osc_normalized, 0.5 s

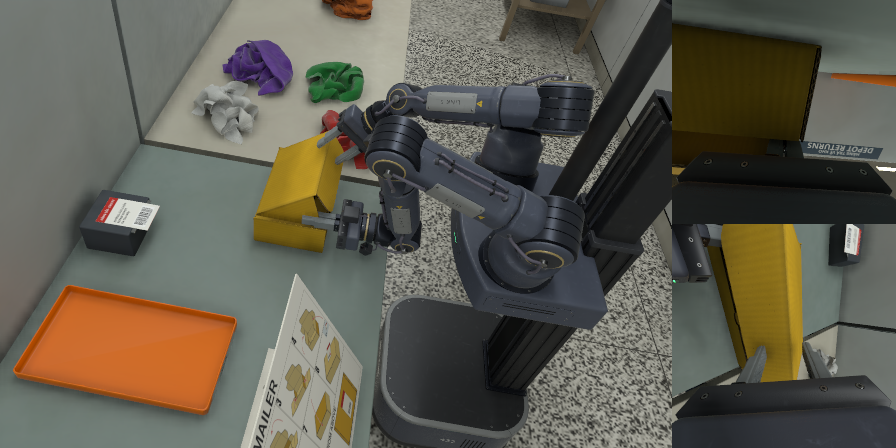R 501 -47 170, 64 -1 -77, 77 0 64, 51. L 525 110 96, 100 1 -2, -1 100 -3, 2. Base. Camera 451 915 958, 1 -68 -73, -98 -13 11

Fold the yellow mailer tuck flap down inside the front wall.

[-0.067, -0.002, 0.066, 0.000, 0.000, 0.000, 0.06, 0.000, 0.000, 0.000, 0.000, 0.000, 0.000, 1.00, 0.000, 0.000, 0.000]
